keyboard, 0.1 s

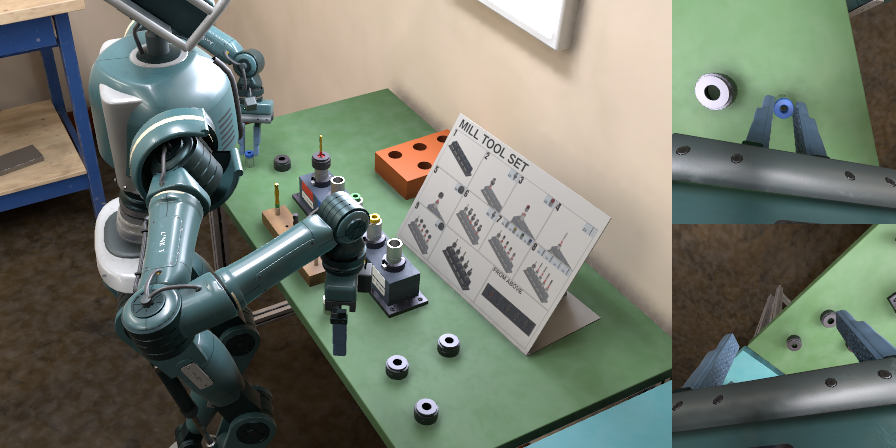R 10 985 1016, 0 100 -1, 8 1 100, 110. L -209 1150 1774, -3 96 -29, -100 0 10, 23. Base. Camera 2014, 0 61 79, 100 0 0

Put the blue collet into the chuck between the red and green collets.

L> x13
